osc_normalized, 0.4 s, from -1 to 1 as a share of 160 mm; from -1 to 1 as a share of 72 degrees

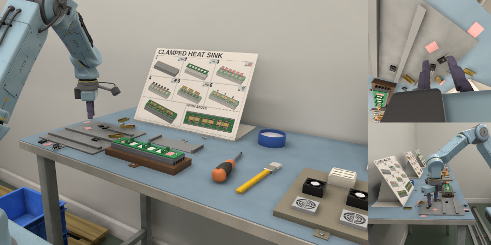R 545 190 50, 0 0 -100, 76 65 0, 33. Base. Camera -156 -639 335, 81 52 -28, 54 -84 2

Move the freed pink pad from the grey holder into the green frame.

[-0.043, 0.004, -0.012, -0.001, -0.003, 0.224, 0.09, 0.000, 0.000, 0.000]
